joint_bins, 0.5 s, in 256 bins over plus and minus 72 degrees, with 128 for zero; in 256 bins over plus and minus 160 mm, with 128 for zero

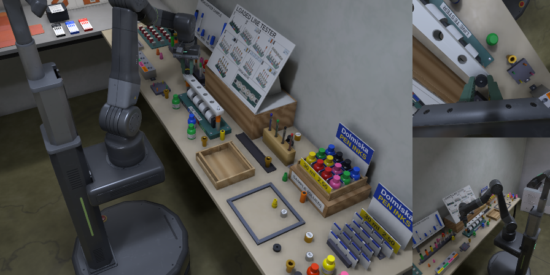R joints -41 27 91 0 62 168, 440 246 150, 0 0 -100, -80 60 0, 24. Torso joints 404. Base. Camera -170 -1174 1088, 33 68 -65, 89 -45 -1

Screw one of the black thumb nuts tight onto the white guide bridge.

128 128 128 128 128 124 92 128 128 128 128
